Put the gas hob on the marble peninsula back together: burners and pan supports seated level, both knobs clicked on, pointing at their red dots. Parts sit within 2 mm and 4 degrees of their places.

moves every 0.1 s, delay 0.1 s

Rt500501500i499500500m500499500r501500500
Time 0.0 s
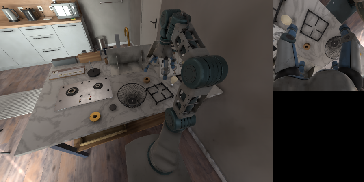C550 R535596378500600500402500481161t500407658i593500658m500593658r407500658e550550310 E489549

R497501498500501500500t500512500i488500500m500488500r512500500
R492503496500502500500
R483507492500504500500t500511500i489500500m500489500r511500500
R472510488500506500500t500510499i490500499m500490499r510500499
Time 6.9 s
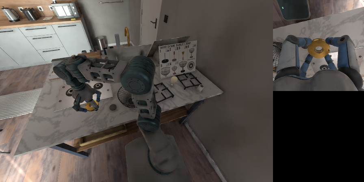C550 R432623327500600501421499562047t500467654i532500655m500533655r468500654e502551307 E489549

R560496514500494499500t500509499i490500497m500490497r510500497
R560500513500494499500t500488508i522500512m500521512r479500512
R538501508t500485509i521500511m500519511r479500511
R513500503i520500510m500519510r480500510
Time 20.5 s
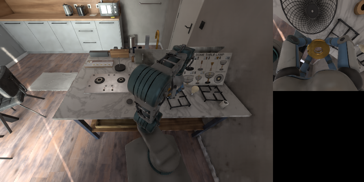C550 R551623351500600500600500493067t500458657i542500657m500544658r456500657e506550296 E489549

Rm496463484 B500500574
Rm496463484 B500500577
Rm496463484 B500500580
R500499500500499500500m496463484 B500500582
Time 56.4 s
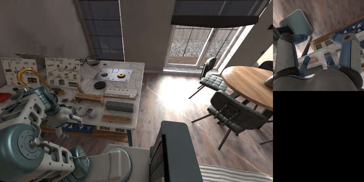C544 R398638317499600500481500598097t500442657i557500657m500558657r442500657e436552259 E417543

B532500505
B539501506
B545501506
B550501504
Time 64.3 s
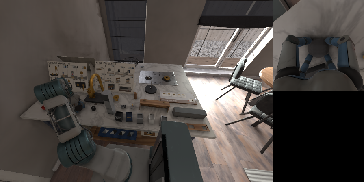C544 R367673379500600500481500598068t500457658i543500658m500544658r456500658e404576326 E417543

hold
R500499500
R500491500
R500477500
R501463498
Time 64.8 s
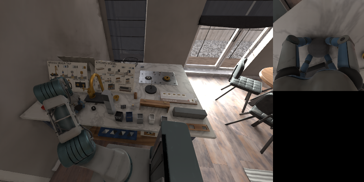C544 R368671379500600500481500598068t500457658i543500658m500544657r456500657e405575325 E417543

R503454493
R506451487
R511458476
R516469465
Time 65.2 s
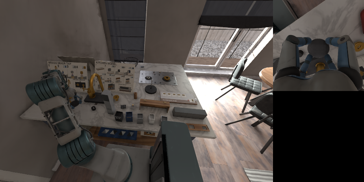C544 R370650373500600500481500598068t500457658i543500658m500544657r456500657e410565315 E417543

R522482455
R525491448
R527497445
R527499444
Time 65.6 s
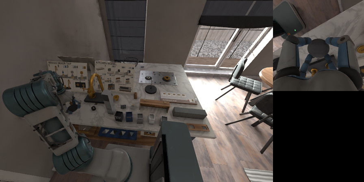C544 R381645352499600501481499598068t500457658i543500658m500544657r456500657e419556295 E417543

R527500445e520490448
R526499448
R523499452
R520500459
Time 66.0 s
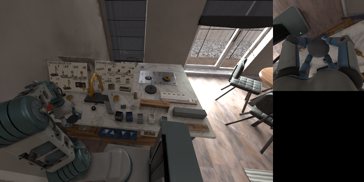C544 R390645332499600501481499598068t500457658i543500658m500544657r456500657e426553278 E417543

R516500467
R512500474
R508500483
R505500490
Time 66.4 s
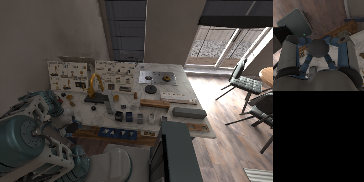C544 R397645318500600500481500598068t500457658i543500658m500544657r456500657e434552264 E417543

hold
R500499499
hold
hold
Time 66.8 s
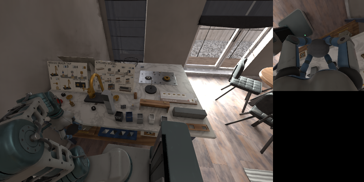C544 R398645316500600500481500598068t500457658i543500658m500544657r456500657e435552261 E417543

hold
B497500500
B490500500
B482500500
B475500501
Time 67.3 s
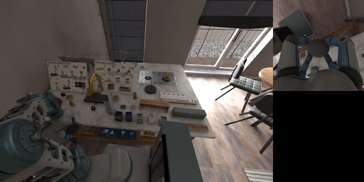C544 R398645316500600500481500598068t500457658i543500658m500544657r456500657e435552261 E417543

B469500501
B462500501
B456500502
B451500502
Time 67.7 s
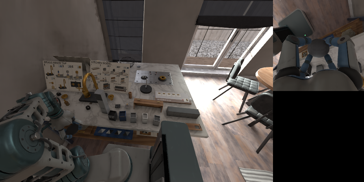C544 R398645316500600500481500598068t500457658i543500658m500544657r456500657e438552261 E417543

B446500502
B441500502
B438500502
B435500502
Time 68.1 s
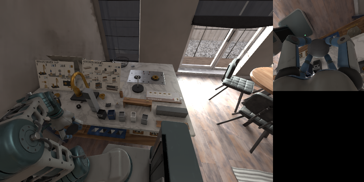C544 R398645316500600500481500598068t500457658i543500658m500544657r456500657e435552261 E417543

B433500502
B431500503
B430500503
B431500502
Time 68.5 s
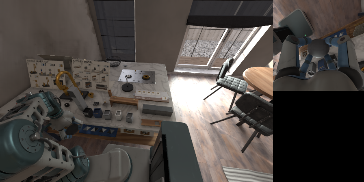C544 R398645316500600500481500598068t500457658i543500658m500544657r456500657e435552261 E417543

B432500502
B433500502
B436500502
B439500502
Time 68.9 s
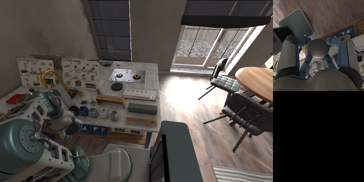C544 R398645316500600500481500598068t500457658i543500658m500544657r456500657e435552261 E417543

B442500502
B447500502
B452500502
R499500500 B458500501
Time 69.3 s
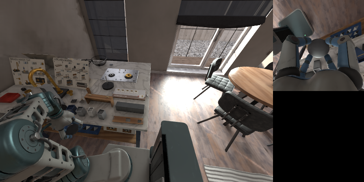C544 R397645316500600500481500598068t500457658i543500658m500544657r456500657e434552261 E417543

B464500501
B470500501
B477500501
B485500500
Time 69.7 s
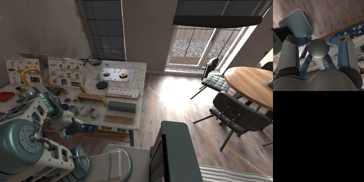C544 R398645316500600500481500598068t500457658i543500658m500544657r456500657e436552261 E417543

B492500500
hold
hold
hold
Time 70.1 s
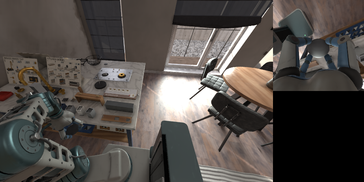C544 R398645316500600500481500598068t500457658i543500658m500544657r456500657e435552261 E417543

hold
B500500500
B499500503
B496500509
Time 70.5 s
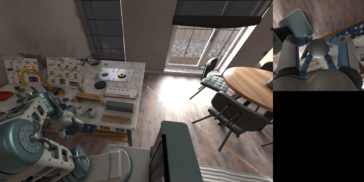C544 R398645316500600500481500598068t500457658i543500658m500544657r456500657e435552261 E417543

B493500517
B490500524
B488500530
B485499536
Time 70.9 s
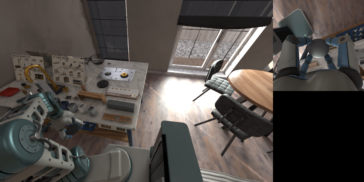C544 R398645316500600500481500598068t500457658i543500658m500544657r456500657e434552262 E417543

R500499499 B482499543
B480499547
Rm499483495 B478499552
Rm499483495 B475499558
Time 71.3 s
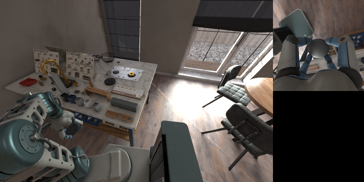C544 R398645316500600500481500598068t500457658i543500658m500544657r456500657e435552261 E417543

Rm499483495 B473498563
Rm499483495 B472498567
Rm499483495 B470498570
R500500500m499483495 B469498572
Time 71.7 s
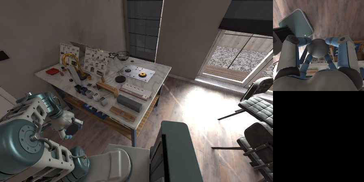C544 R398645316500600500481500598068t500457658i543500658m500544657r456500657e433552263 E417543

Rm499483495 B468497576
Rm499483495 B467497579
R500499500m499483495 B466497579
Rm499483495 B465497578
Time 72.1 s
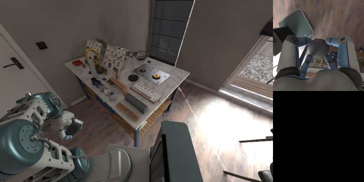C544 R398645316500600500481500598068t500457658i543500658m500544657r456500657e435552261 E417543

Rm499483495 B465497579
Rm499483495 B465497580
Rm499483495 B466497580
Rm498483495 B467497578
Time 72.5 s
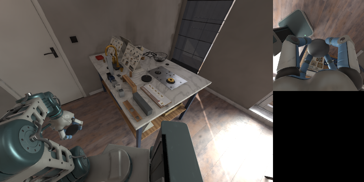C544 R397645316500600500481500598068t500457658i543500658m500544657r456500657e435552261 E417543

Rm498483495 B467497576
Rm498483495 B468497573
Rm498483495 B470497571
Rm498483496 B471498567
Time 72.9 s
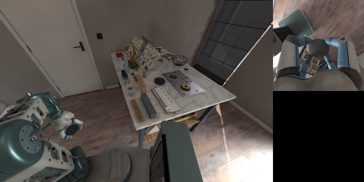C544 R397645316500600500481500598068t500457658i543500658m500544657r456500657e433552263 E417543

Rm498483496 B472498562
Rm498483495 B474498560
Rm498483495 B477498556
Rm498483495 B479498549
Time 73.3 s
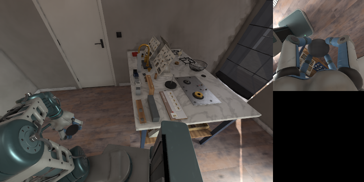C544 R397645316500600500481500598068t500457658i543500658m500544658r456500657e435552261 E417543

Rm498483495 B481498543
R501499501m498483495 B484499538
Rm498483495 B486499532
Rm498483495 B489499528
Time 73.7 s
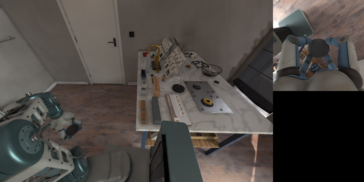C544 R398645316500600500481500598068t500457658i543500658m500544657r456500657e434552262 E417543

Rm498483495 B492499522
Rm498483495 B494499515
R499500501m498483495 B497499508
Rm498483495
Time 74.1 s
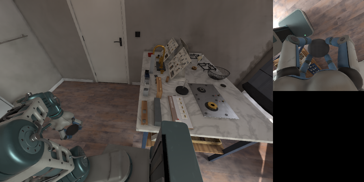C544 R398645316500600500481500598068t500457658i543500658m500544657r456500657e435552261 E417543

Rm498483495
Rm498483495
R501499500m498483495
Rm498483495
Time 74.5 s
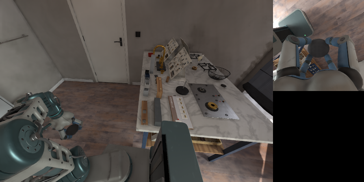C544 R398645316500600500481500598068t500457658i543500658m500544657r456500657e435552261 E417543

Rm498483495
Rm498483495
Rm498483495
Rm498483495
Rm498483495
Rm498483495 B499500500
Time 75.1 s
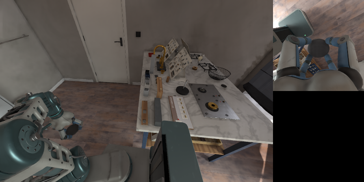C544 R398645316500600500481500598068t500457658i543500658m500544657r456500657e435552261 E417543

Rm498483495 B494500500
Rm498483495 B486500500
Rm498483495 B476500498
Rm498483495 B467500495
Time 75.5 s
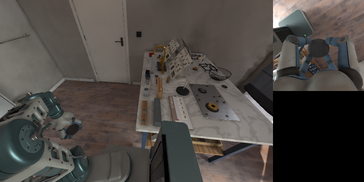C544 R398645316500600500481500598068t500457658i543500658m500544657r456500657e437552261 E417543

Rm498483495 B459501494
Rm498483495 B452501495
Rm498483495 B446501497
Rm498483495 B441501499
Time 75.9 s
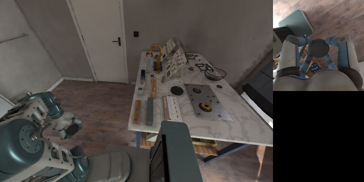C544 R398645316500600500481500598068t500457658i543500658m500544657r456500657e435552261 E417543

Rm498483495 B437501500
Rm498483495 B435501502
Rm498483495 B434501503
Rm498483495 B434501503
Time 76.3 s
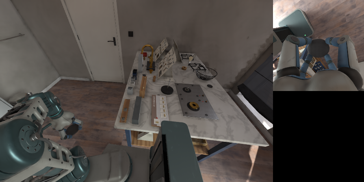C544 R398645316500600500481500598068t500457658i543500658m500544657r456500657e435552261 E417543

Rm498483495 B435501504
Rm498483495 B439501505
Rm498483495 B444501505
Rm498483495 B450501505
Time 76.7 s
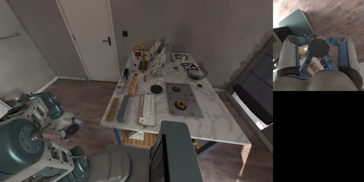C544 R397645316500600500481500598068t500457658i543500658m500544657r456500657e434552261 E417543

Rm498483495 B456501505
Rm498483495 B464501505
Rm498483495 B473501505
Rm498483495 B482501504
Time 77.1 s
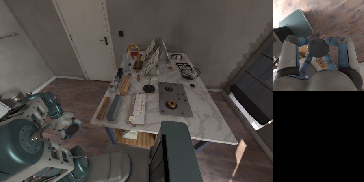C544 R397645316500600500481500598068t500457658i543500658m500544657r456500657e434552261 E417543

Ri483501495m498483495 B492501502
Rm498483495
Rm498483495
Rm498483495
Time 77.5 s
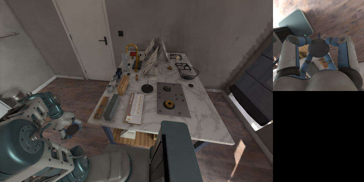C544 R398645316500600500481500598068t500457658i543500658m500544657r456500657e435552261 E417543

Rm498483495
Rm498483495
Rm498483495
Rm498483495
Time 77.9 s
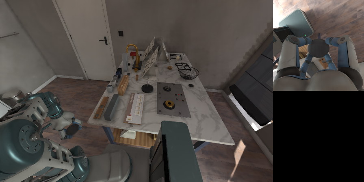C544 R398645316500600500481500598068t500457658i543500658m500544657r456500657e435552261 E417543

Rm498483495
Rm498483495
Rm498483495
R502499501m498483495 B500500500
R507499503m498483495
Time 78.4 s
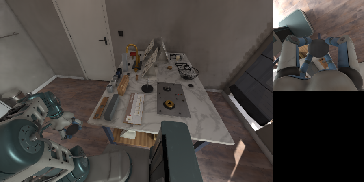C544 R398645316500600500481500598068t500457658i543500658m500544657r456500657e435552261 E417543

R515500506m498483495
R527500511m498483495
R539500516m498483495
R550500521m498483495
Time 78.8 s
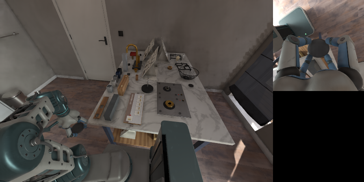C544 R409645321500600500481500598068t500457658i543500658m500544657r456500657e436553260 E417543

R556500523m498483495
R559500524m497483495e486498513
R560501524m497483495
R560501523m497483495
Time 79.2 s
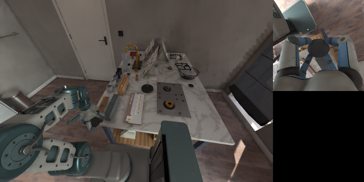C543 R434646332499600500480500598068t500457658i543500658m500544657r456500657e431553266 E417543

R560500526m497483495
R560500526m497483495
R560500525m497483495
R560501525m497483495
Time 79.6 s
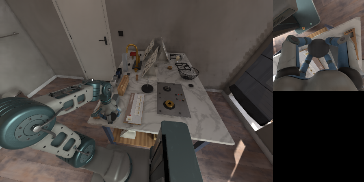C544 R457646341499600500481500598068t500457658i543500658m500544657r456500657e431552278 E417543

R560501525m497483495
R560500525m497483495
R560500525m497483495
R560501525m497483495
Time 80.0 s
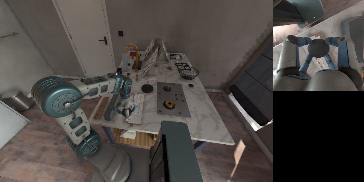C544 R483646351499600500481500598068t500457658i543500658m500544657r456500657e440552297 E417543

R560501525i484501495m497483495
R559500525m497483495
R559500525m497483495
R560501525m497483495
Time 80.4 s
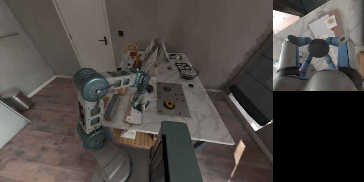C544 R509647362500600499481501598068t500457658i543500657m500544657r456500657e457555315 E417543

R560501525t500511497m497483495
R559501525m497483495
R559500525m497483495
R559500525m497483495
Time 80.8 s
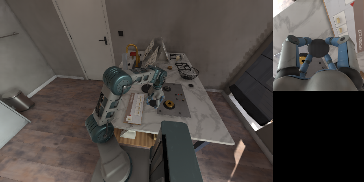C544 R538647374500600499481501598068t500457657i543500657m500544657r456500657e483564332 E417543

R558501524i484501495m497483495
R555501523i484501495m497483495
R549501521i484501495m497483495
R541500518i484501495m497483495
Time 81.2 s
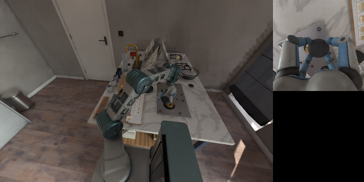C544 R562648384499600499481501598068t500457657i543500657m500544657r456500657e504574342 E417543

R531501514i484501495m497483495
R520506510i484501495m497483495
R512511506i484501495m497483495r517501495
R505511503i484501495m497483495r517501495
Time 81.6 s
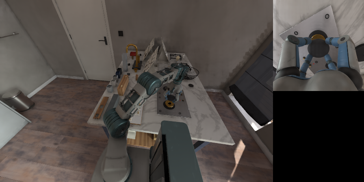C544 R572651388500600499481501598068t500457657i543500657m500544657r456500657e514580346 E417543

R501508501i484501495m497483495r517501495
Ri484501495m497483495r517501495
Ri484501495m497483495r517501495
Ri484501495m497483495r517501495
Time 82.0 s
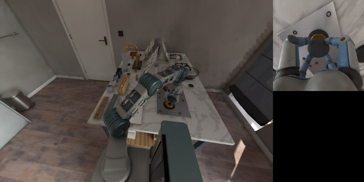C544 R572653388500600500481500598068t500457657i543500657m500544657r456500657e515580346 E417543

Rm497483495r517501495
Rm497483495r517501495
Rm497483495r517501495
R500501500m497483495r517501495
R500505500m497483495r517501495
R499511500m497483495r517501495
R499518500m497483495r517501495
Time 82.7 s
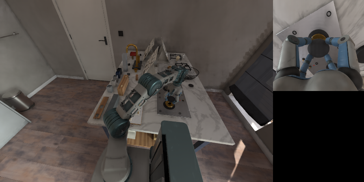C544 R572656389500600500481500598068t500457657i543500657m500544657r456500657e515581346 E417543

R500522500m497483495r517501495
R500521500m497483495r517501495
R500517500m497483495r517501495
R499511500m497483495r517501495
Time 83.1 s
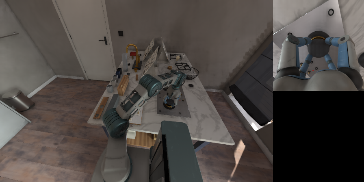C544 R572664388500600500481500598068t500457657i543500657m500544657r456500657e515583347 E417543

R500508500m497483495r517501495
R500506500m497483495r517501495
R500504500m497483495r517501495
Rm497483495r517501495
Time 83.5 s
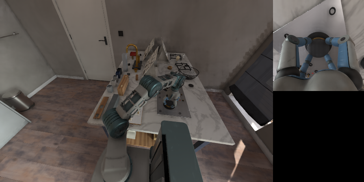C544 R572668389500600500481500598068t500457657i543500657m500544657r456500657e516585347 E417543

Rm497483495r517501495
Rm497483495r517501495
Rm497483495r517501495
Rm497483495r517501495
R501499500m497483495r517501495
Ri485501496m497483495r517501495
Ri485501496m497483495r517501495
R500499501i485501496m497483495r517501495
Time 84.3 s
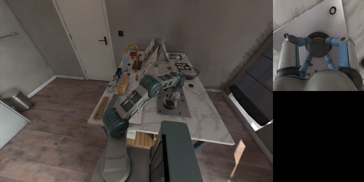C544 R572668389500600500481500598068t500457657i543500657m500544657r456500657e516585347 E417543

Ri485501496m497483495r517501495
R500500500i484501496m497483495r517501495
Rt500507498i490501497m498489497r511501497
Rt500502500i498500500m500497500r503500500
Rt500498500i502500500m500502500r498500500
